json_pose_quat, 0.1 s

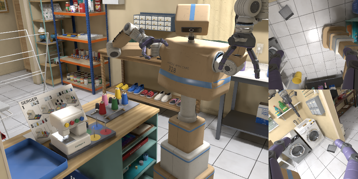R 317 15 617, 24 94 -22, 79 -33 -51, 98, tips 0 -58 146, 0 56 147. L 328 462 613, 0 0 -100, 0 -100 0, 126, tips 0 75 146, 0 -74 147. Base. Camera 1229 897 906, -60 -71 -37, -76 65 -2
{"right": {"position": [0.317, 0.015, 0.617], "rotation": [0.502, -0.726, -0.292, -0.368], "gripper": 0.098, "thumb": [0.000, -0.058, 0.146], "index": [0.000, 0.056, 0.147]}, "left": {"position": [0.328, 0.462, 0.613], "rotation": [0.001, 1.000, 0.000, -0.001], "gripper": 0.126, "thumb": [0.000, 0.075, 0.146], "index": [0.000, -0.074, 0.147]}, "base": [0.000, 0.000, 0.000]}

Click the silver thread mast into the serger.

{"right": {"position": [0.332, -0.010, 0.589], "rotation": [0.493, -0.766, -0.229, -0.343], "gripper": 0.083, "thumb": [0.000, -0.053, 0.146], "index": [0.000, 0.045, 0.147]}, "left": {"position": [0.328, 0.462, 0.614]}, "base": [0.000, 0.000, 0.001]}
